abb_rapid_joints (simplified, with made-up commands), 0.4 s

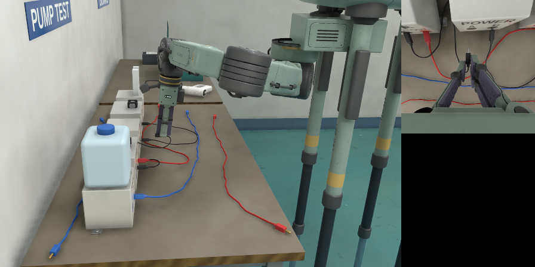R joints -68 103 83 134 83 85 -71, 597 1 88, 12 2 -99, 8 -100 -1, 9. Torso joints 570. Base. Camera 458 1097 512, 2 -93 -36, -100 -3 2
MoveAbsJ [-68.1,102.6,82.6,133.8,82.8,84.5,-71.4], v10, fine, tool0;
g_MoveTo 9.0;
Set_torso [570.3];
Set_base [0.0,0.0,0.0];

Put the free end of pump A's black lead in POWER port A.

MoveAbsJ [-65.7,101.4,87.5,135.1,87.1,82.1,-78.0], v100, fine, tool0;
g_MoveTo 0.2;
